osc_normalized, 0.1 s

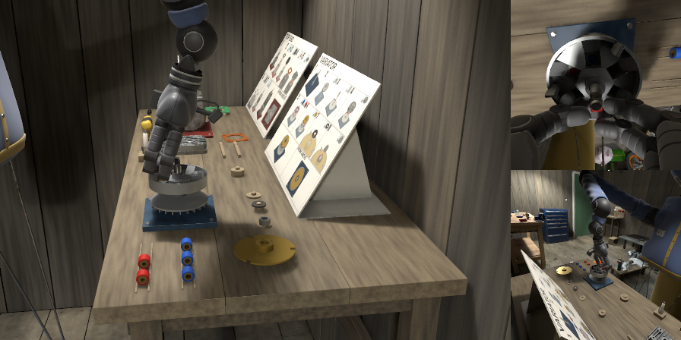R 548 -70 92, -31 -6 -95, 8 -100 4, 10, tips 0 -19 159, 15 18 161, -15 9 159. Base. Camera 827 -1050 456, -9 94 -34, 100 9 0

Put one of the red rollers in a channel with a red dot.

[0.000, 0.000, 0.000, 0.000, 0.000, 0.000, 0.81, 0.000, 0.000, 0.000, 0.000, 0.000, 0.000, 0.000, 0.000, 0.000, 0.000, 0.000, 0.000]
